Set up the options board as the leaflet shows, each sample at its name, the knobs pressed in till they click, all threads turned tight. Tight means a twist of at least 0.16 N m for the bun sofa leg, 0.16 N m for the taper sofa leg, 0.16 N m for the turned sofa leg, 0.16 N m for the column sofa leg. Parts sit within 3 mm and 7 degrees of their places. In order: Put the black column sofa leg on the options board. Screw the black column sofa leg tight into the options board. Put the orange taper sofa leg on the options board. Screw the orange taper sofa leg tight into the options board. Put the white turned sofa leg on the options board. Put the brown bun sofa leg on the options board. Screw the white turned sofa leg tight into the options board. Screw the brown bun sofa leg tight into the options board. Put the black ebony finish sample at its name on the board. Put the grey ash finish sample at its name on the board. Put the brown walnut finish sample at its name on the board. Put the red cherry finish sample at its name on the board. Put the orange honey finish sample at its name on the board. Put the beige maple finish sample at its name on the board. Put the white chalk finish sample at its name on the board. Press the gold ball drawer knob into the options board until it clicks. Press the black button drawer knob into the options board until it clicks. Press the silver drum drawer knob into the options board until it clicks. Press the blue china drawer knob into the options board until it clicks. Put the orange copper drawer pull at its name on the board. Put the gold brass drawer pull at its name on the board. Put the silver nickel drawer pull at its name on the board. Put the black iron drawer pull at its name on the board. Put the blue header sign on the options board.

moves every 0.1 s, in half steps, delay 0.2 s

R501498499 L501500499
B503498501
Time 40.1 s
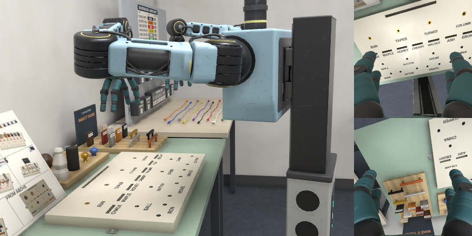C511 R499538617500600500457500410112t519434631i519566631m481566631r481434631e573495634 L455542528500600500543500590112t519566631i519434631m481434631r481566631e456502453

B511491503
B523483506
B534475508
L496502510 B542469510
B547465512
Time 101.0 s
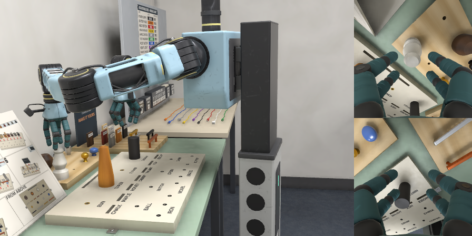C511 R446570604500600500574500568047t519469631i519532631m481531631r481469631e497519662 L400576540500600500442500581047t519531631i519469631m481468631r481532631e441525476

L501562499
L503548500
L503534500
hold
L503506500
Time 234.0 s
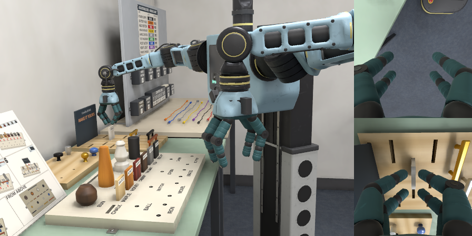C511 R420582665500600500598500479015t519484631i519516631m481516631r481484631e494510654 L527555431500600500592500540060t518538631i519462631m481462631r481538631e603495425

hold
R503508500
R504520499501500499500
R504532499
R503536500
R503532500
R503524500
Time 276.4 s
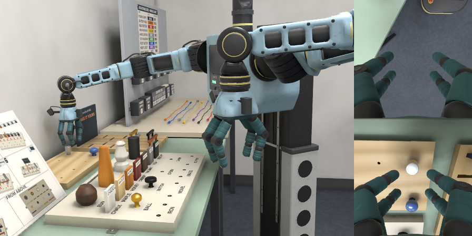C511 R391588606500600500519500598042t518471631i519529631m481529631r481471631e464519627 L527555431500600500592500540060t518538631i519462631m481462631r481538631e603495426

R501498499
R503498497
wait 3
R501510501
R501522501
R501532501
R501536501
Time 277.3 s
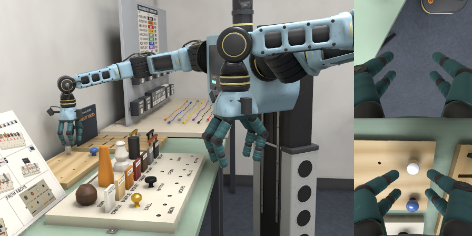C511 R391589606500600500519500598042t518471631i519529631m481529631r481471631e464520627 L527555431500600500592500540060t518538631i519462631m481462631r481538631e603495426

R503532500
R503524500500500503500
hold
hold
R501500501
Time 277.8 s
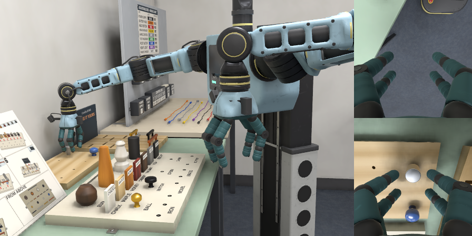C511 R391596606500600500519500598042t518471631i519529631m481529631r481471631e463522626 L527555431500600500592500540060t518538631i519462631m481462631r481538631e603495426

hold
hold
Rt500505500i500494500m500494500r500506500
Rt500511500i500488500m500488500r500512500
Rt500511500i500487500m500488500r500512500
Rt500506501i500494500m500495500r500505500
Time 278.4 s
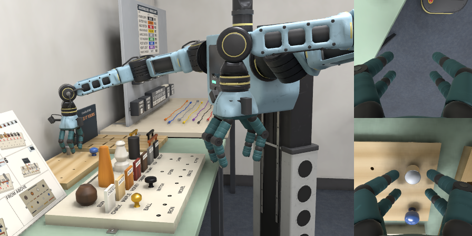C511 R391596606499600500519500598037t518473631i519527631m481527631r481473631e463522626 L527555431500600500592500540060t518538631i519462631m481462631r481538631e603495426

Rt500507498i500488496m500489496r500511496
Rt500516493i500475488m500476489r500524489
Rt500524488i500464479m500466480r500534480
Rt500523488i500464478
R503492500t500524488i500462477m500477485r500523485
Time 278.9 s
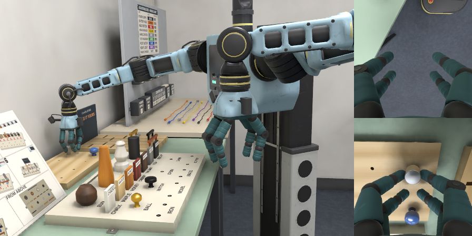C511 R391596606499600500519500598017t518484630i519517631m481505626r481495626e463522626 L527555431500600500592500540060t518538631i519462631m481462631r481538631e603495426

R503484500
R503474500
R504466499
R513458490
R527454482
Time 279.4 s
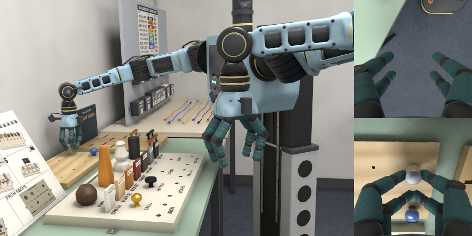C511 R391593606499600500519500598017t518484630i519517631m481505626r481495626e464521627 L527555431500600500592500540060t518538631i519462631m481462631r481538631e603495426

R550450465e518472536
R571450450
R590450437
R600452431500500497500
R606456428
